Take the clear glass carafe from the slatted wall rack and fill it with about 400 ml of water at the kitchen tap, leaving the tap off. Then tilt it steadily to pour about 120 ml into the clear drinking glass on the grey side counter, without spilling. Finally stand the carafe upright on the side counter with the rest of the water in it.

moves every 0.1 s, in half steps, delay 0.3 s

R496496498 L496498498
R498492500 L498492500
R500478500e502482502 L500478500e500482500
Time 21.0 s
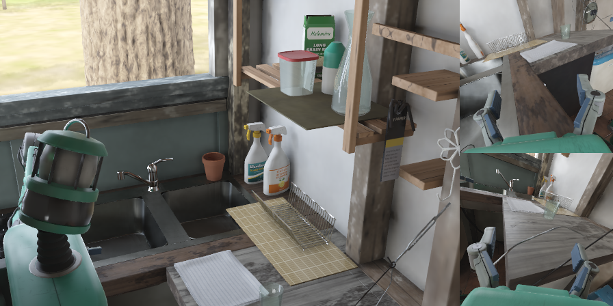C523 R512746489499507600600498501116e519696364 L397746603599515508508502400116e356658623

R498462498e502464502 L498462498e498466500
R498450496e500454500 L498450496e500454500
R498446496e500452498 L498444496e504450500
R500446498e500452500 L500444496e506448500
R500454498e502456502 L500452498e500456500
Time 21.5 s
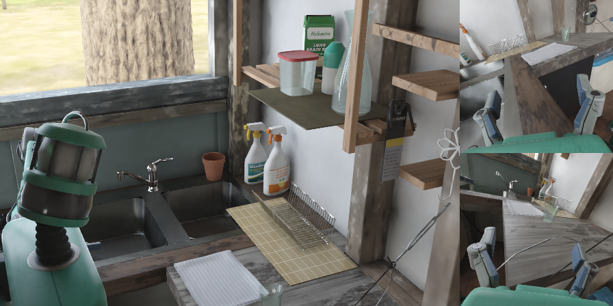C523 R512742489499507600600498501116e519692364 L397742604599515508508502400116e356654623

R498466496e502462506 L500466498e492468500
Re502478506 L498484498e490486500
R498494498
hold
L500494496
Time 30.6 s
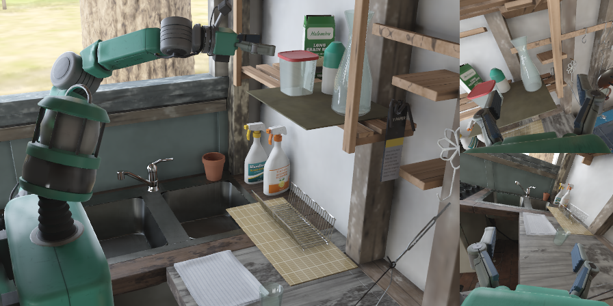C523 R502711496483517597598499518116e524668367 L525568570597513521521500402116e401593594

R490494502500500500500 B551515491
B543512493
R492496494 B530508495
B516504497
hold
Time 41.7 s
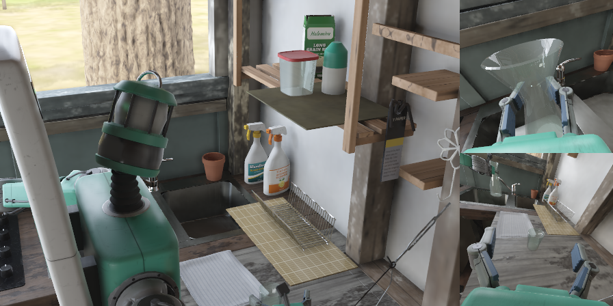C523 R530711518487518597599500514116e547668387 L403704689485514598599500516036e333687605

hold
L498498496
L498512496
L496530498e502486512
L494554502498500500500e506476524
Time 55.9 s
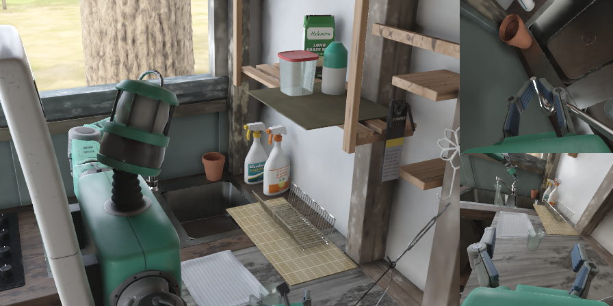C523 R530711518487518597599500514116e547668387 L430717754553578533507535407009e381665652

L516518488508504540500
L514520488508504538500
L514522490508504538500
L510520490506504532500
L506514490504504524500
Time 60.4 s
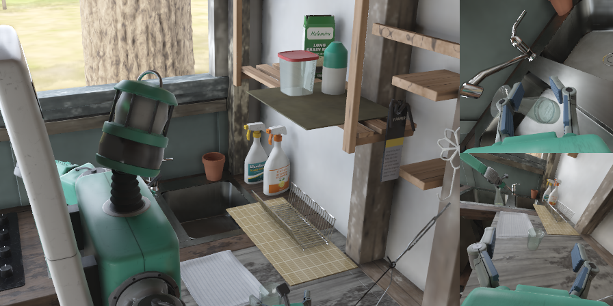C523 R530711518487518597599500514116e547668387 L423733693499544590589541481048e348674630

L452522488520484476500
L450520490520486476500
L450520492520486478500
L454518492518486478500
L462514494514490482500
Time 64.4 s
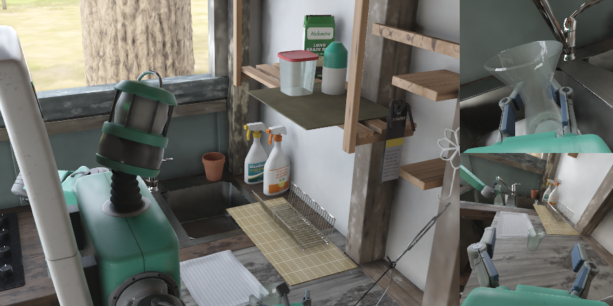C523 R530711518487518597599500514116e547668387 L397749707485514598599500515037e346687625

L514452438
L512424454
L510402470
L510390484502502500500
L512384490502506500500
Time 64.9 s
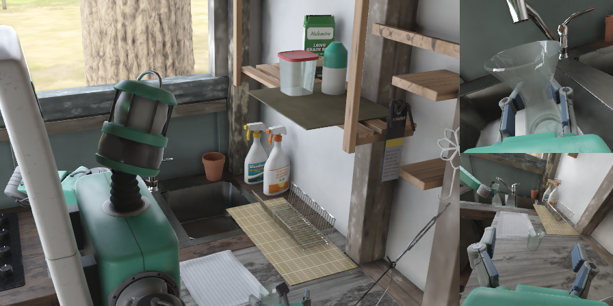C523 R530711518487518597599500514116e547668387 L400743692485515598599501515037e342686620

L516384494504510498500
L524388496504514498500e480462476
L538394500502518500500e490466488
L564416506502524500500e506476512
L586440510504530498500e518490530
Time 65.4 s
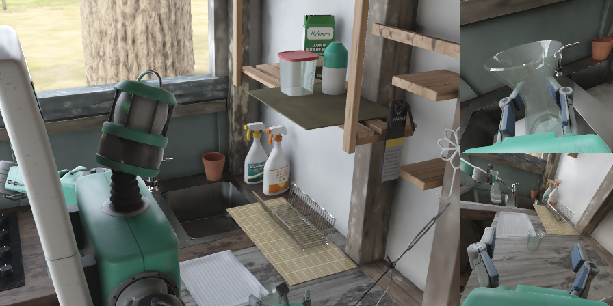C523 R530711518487518597599500514116e547668387 L404716688489515598599500511037e334676612

L602466514502532498500e530498548
L606480514502532500500e536498556
L606488512502532500500e542496558
L608488508500534502500
L606488502500536502500
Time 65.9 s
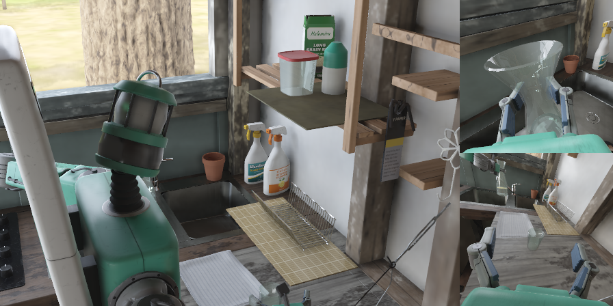C523 R530711518487518597599500514116e547668387 L423699691512514598599500488037e336671616

L604486492500536500500
L600486482500536500500
L594486472500536500500
L588488462500538502500
L582490454500538502500e530490526
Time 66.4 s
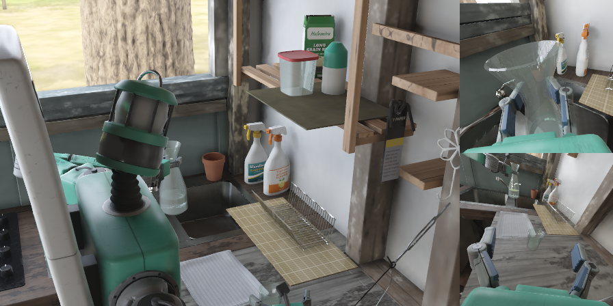C523 R530711518487518597599500514116e547668387 L452698694542514590591500457037e348671630

L576488448500536500500e528490524
L572488442500536500500e528492522
L568488434500536500500e526494520
L564490428500536502500e528496520
L562490424502538502500
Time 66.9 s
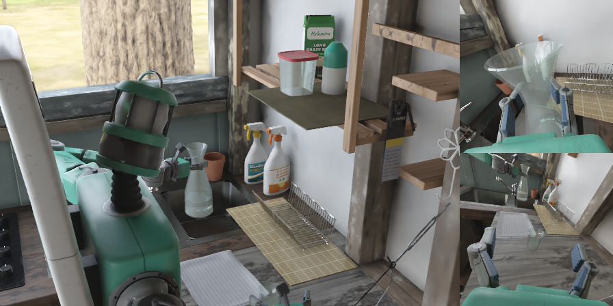C523 R530711518487518597599500514116e547669387 L474696686567514573573500432037e356669638

L564490420502538500500
L564490414504536500500
L564492410506534502500
L560496406508530504500
L558496404510528502500
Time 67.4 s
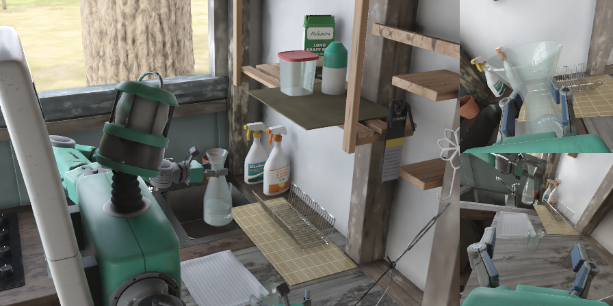C523 R530711518487518597599500514116e547669387 L493695668588514546546500411037e363669643

L554498402512526502500
L552500402514522502500
L548502400516518504500
L544502400518516502500
L540502398520514502500
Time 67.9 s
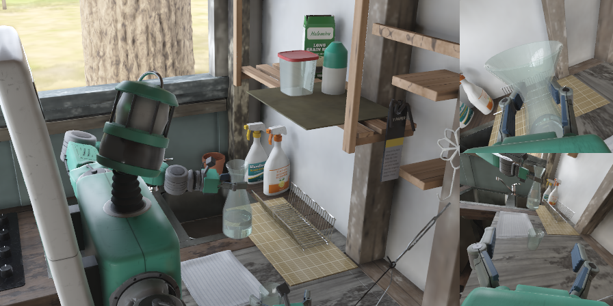C523 R530711518487518597599500514116e547669387 L512696642598512517516508402037e379668651

L538504396522510502500
L536506396524510502500
L538506398524510500500e616504500
L534504404522510500500
L528504416518508502500
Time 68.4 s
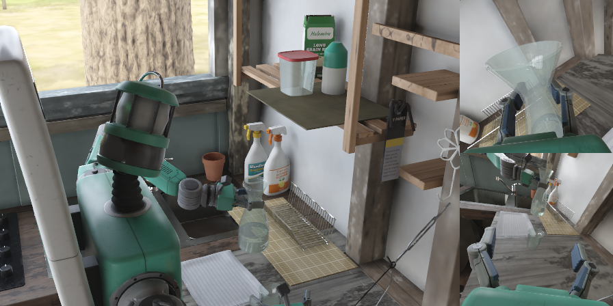C523 R530711518487518597599500514116e547669387 L523698618599512507504524403037e404666658

L520500436516506502500
L514498454512504500500
L506496476
L498494490506500500500
hold
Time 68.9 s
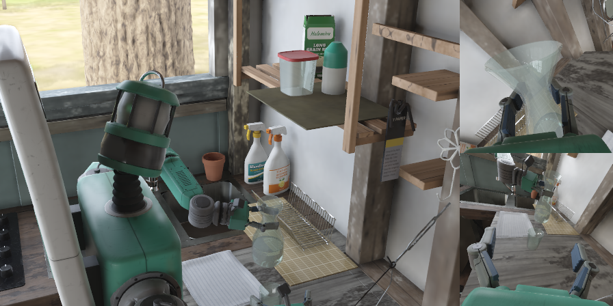C523 R531712517487518597599500514116e547668387 L534701593599513501496542409037e432666656

hold
L498494498
hold
L498494498508500500500
L496494496514500500500
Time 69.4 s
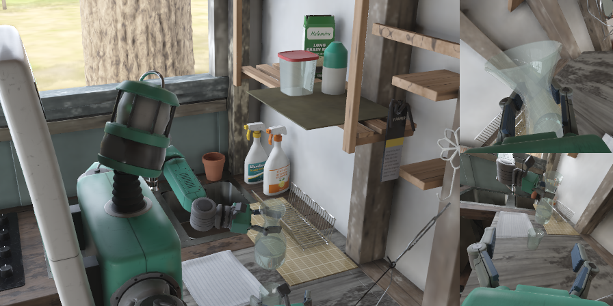C523 R530711517486518597599500514116e547668387 L535701590599513501495544410037e436666655

L496498494522500500500
L496504490528500500500
L498508490530498500500
L498512490532498502500
L496516488534498502500
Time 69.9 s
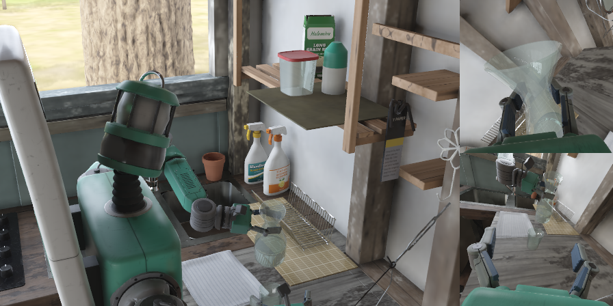C523 R530711517487518597599500514116e547668387 L535702589599513502495551414037e438666655

L496518486534498500500
L496520486532498500500
L498522486534498500500
L498524484534498500500
L496528484534498500500
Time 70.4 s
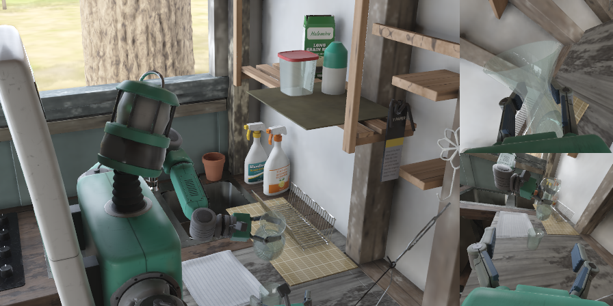C523 R530711517487518597599500514116e547668387 L534707587599512507496572431037e446666652

L496530482534498500500
L496532482536498500500
L496534482534498500500
L496534484532496500500
L496532486532496500500
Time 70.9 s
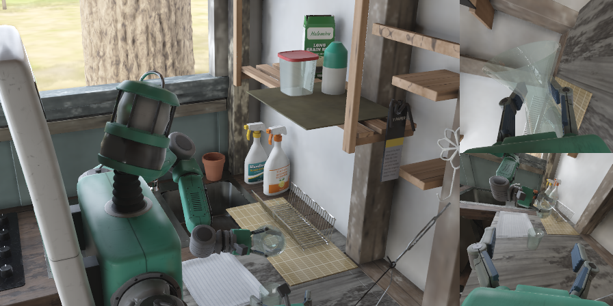C523 R531711517487518597599500514116e547668387 L534716583599509513498589454037e457671647

L498528490530498500500
L498520494528500500500
L496508496526498500500
L496496496524498500500
L496490494522500500500
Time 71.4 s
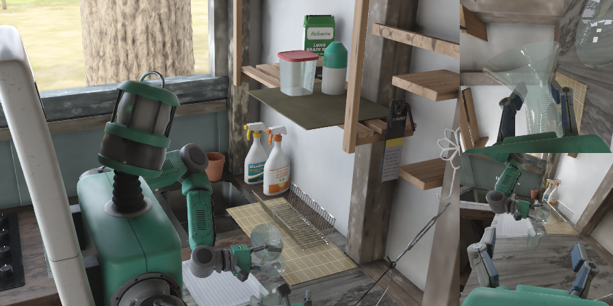C523 R531711517486518597599500514116e547668387 L534726580598505517499598478037e466677639

L498488496518500500500
L498488496516500500500
L498488496516500500500
L496488496514500500500
L496490498512500500500
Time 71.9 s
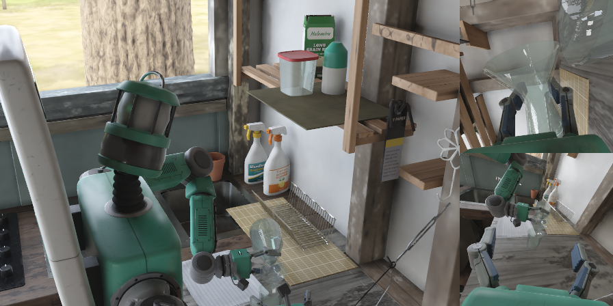C523 R531711517486518598599500514116e547668387 L534727579598502519500600493037e470678637

L498492498510500500500
L498494498510500500500
hold
hold
L496492500508500500500
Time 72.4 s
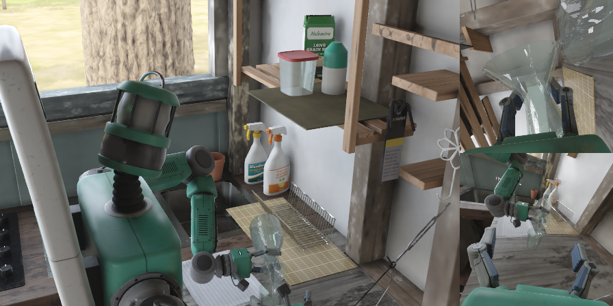C523 R531711517486518598599500514116e547668387 L534726578598500519500600499037e471677636

hold
hold
L498494498508500500500
hold
hold
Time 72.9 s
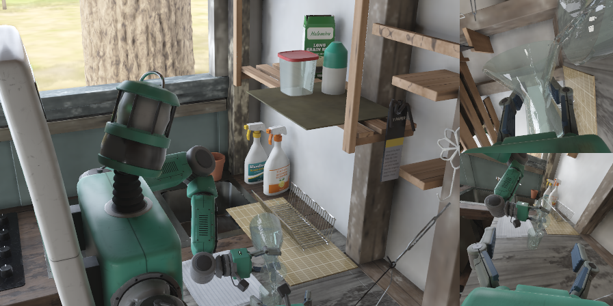C523 R531711517486518598599500514116e547668387 L534726578598500519500600501037e472677636

hold
L496492500508500500500
hold
hold
hold
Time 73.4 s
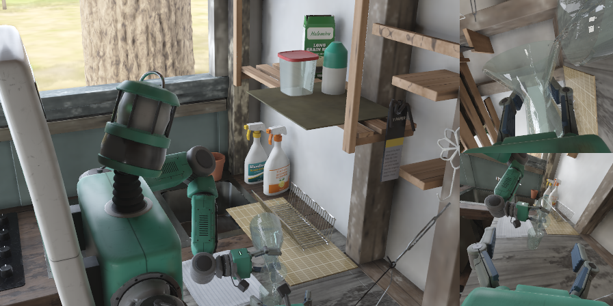C523 R531711517486518598599500514116e547668387 L534726578598499519500600502037e472677635

hold
hold
L496494502
hold
hold
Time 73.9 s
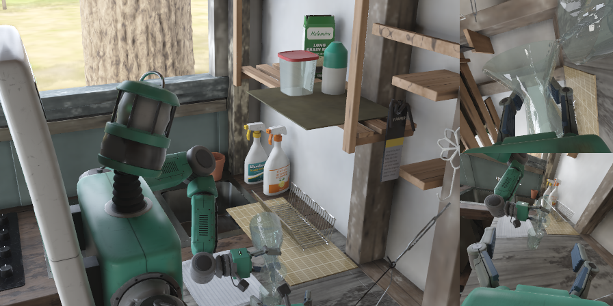C523 R531711517486518598599500514116e547668387 L534726578598499519500600502037e472676635

hold
hold
L498494498508500500500
hold
hold
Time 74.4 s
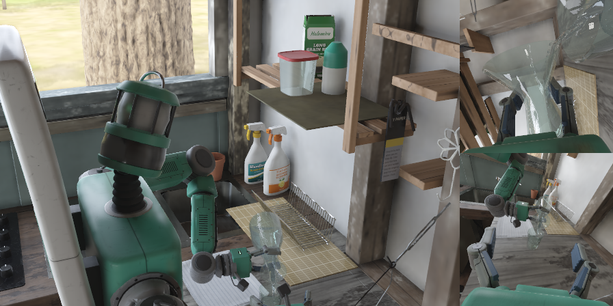C523 R531711517486518598599500514116e547668387 L534726579598499519500600503037e471676636

L496494500508500500500
hold
hold
hold
L498496500502500502500
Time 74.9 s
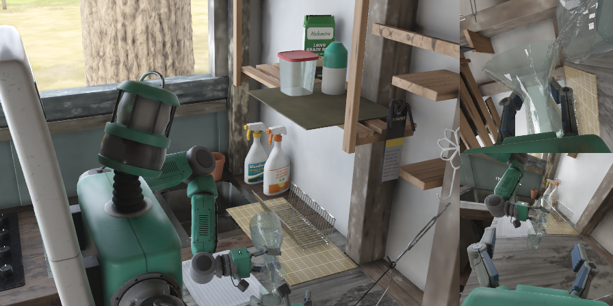C523 R531711517486518598599500514116e547668387 L534726579598499519500600504037e472676635

L498500502498500502500
L496502504494500500500
L496504504488500500500
L498506504486500502500
L498498506484502502500
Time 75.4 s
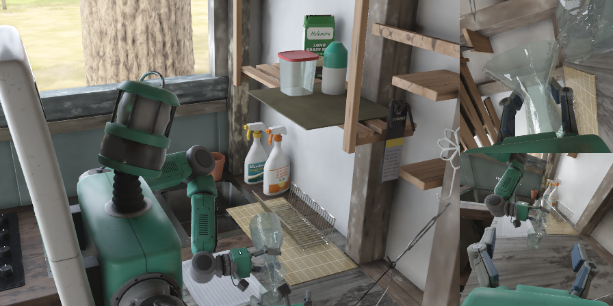C523 R531711517486518598599500514116e547668387 L534726579598500519500600502037e471676636

L498484506484502500500
L496472502486502500500
L496466502488502502500
L498468502492502502500
L498476504496502500500
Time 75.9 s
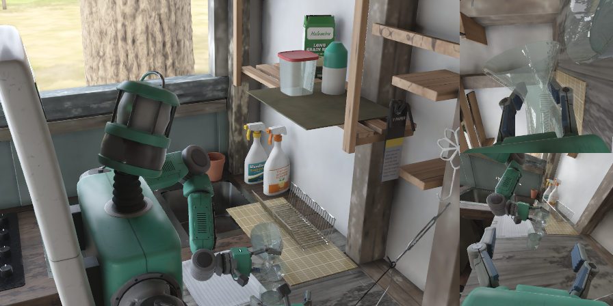C523 R531711517486518598599500514116e547668387 L534727580598504518499598481037e467677639

L496484504500500498500
hold
L498494500506500500500
hold
hold
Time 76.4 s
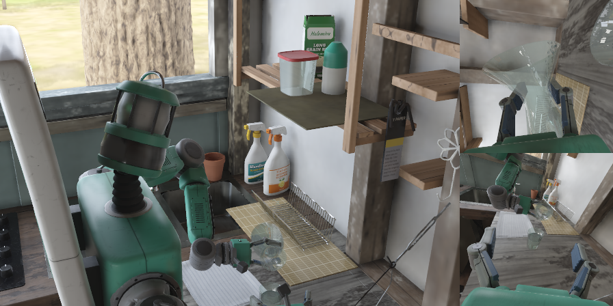C523 R531711517486518598599500514116e547668387 L534721581599507515498595469037e463674643

L496494498
hold
hold
hold
hold
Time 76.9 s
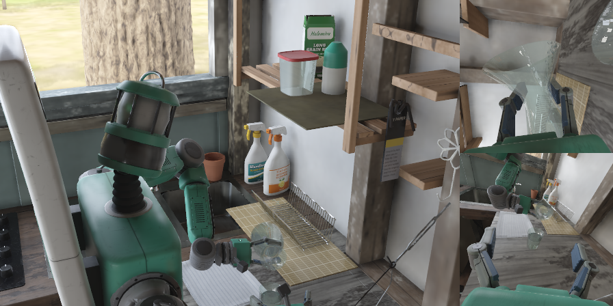C523 R531711517486518597599500514116e547668387 L534721581599507516498595469037e463673643

hold
hold
hold
L498486502500500500500
L498478506492500500500
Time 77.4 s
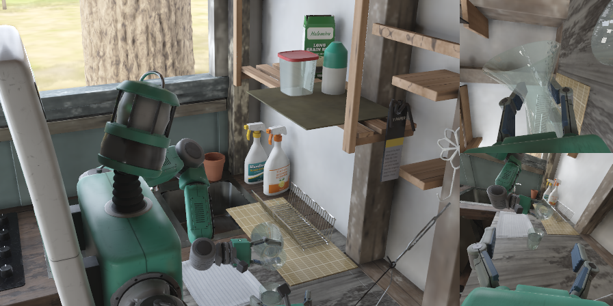C523 R531711517486518597599500514116e547668387 L534721581599507516498595469037e463674643

L498468510486502500500
L498460514482502500500e460482526
L498454516478502502500e454478528
L496454516474502502500e456476524
L496456514472502500500e458478522
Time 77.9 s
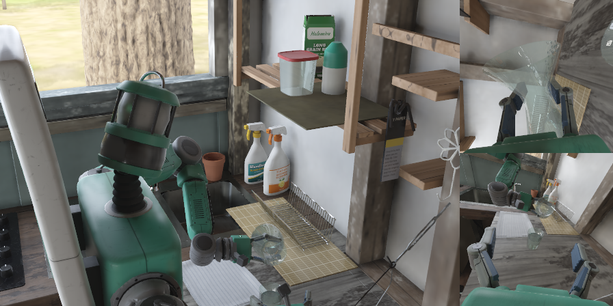C523 R531711517486518598599500514116e547668387 L534718582599508514498591460037e459672645

L498458514472502498500e460482518
L498464512472502498500e462484518
L498464510472502498500e466484514
L498472508472502500500
L498472506472502500500
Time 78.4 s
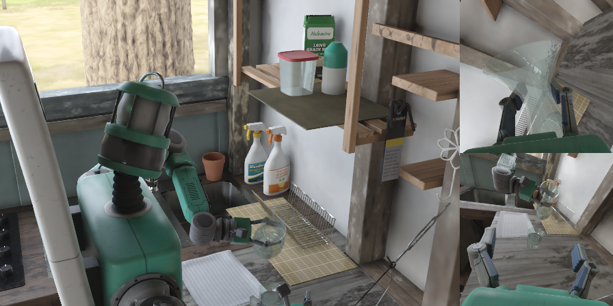C523 R530712517486518597599500514116e547669387 L534709586599513509496577436037e446667652

L496478506472500500500
L500480504472500500500
L522486494470502500500
L548490484470506502500
L572494472472508504500
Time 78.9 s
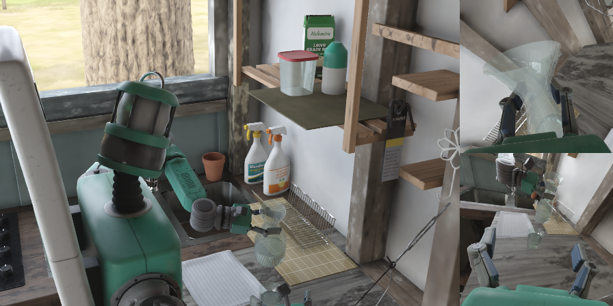C523 R530711517486518597599500514116e547669387 L535702589599514503495552415037e437665655

L586496464472508504500
L588498452472508504500
L578498440474508504500
L554496420480506504500
L530496404488504504500
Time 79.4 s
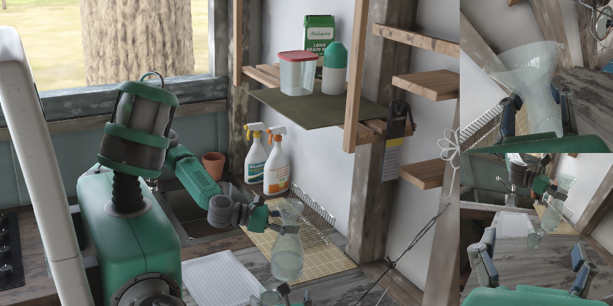C523 R530711518487518597599500514116e547669387 L547701586599515493490523403037e445667652

L508498394494504502500
L494500394
L488508408500502500500
L490514430498502500500
L492518464
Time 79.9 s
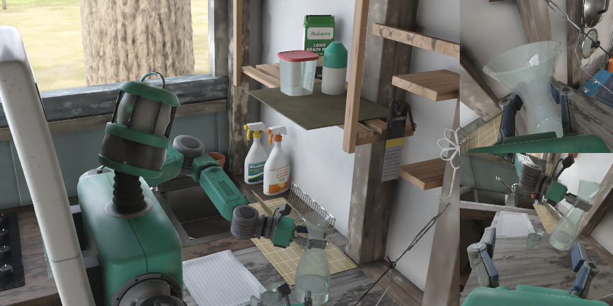C523 R531711517486518597599500514116e547669387 L563702564597516484484503401037e466671641

L494518490
L496514504
L496510504
L494502502498500502500
hold
